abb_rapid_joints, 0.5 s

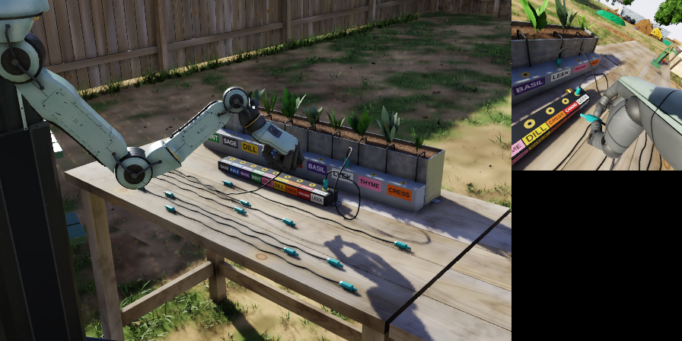R joints -56 31 95 -13 -90 36, 473 554 114, -7 19 -98, 94 34 -1, 1, tips 22 41 129, 26 66 132, 8 55 75, -14 51 67. Torso joints 640. Base. Camera 1475 -635 760, -63 67 -38, 73 68 -3
MoveAbsJ [-56.3,31.3,94.7,-13.1,-89.8,36.2], vmax, fine, tool0;
g_MoveTo 0.6;
Set_thumb [21.9,40.7,128.8];
Set_index [26.4,66.1,131.9];
Set_middle [8.4,54.6,75.4];
Set_ring [-13.9,51.4,67.3];
Set_torso [639.7];
Set_base [0.0,0.0,0.0];

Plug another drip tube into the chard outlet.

MoveAbsJ [-52.0,33.7,92.9,7.7,-81.7,-8.1], vmax, fine, tool0;
g_MoveTo 0.0;
Set_thumb [25.9,62.7,116.9];
Set_index [29.4,45.1,116.9];
Set_middle [8.4,54.6,75.5];
Set_ring [-13.9,51.4,67.4];
Set_base [0.1,0.0,0.0];
